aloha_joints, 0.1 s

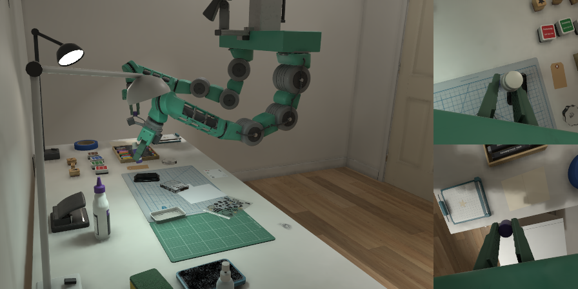R joints 28 16 80 12 129 152 3, 505 -445 881, 0 23 -97, 100 0 0, 23. L joints 3 14 45 58 156 114 114, 648 212 851, 41 -22 -89, -48 -88 -1, 23. Torso joints 230. Base. Camera 936 1583 1298, -39 -88 -27, -91 41 2
[0.052, 0.252, 0.782, 1.016, 2.726, 1.993, 1.994, 0.22, 0.484, 0.286, 1.398, 0.211, 2.256, 2.659, 0.058, 0.22, 0.230, 0.000, 0.000, 0.000]

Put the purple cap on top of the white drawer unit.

[0.059, 0.253, 0.786, 0.985, 2.721, 1.896, 2.161, 0.14, 0.581, 0.337, 1.306, 0.226, 2.262, 2.620, -0.020, 0.14, 0.232, 0.000, 0.000, 0.000]
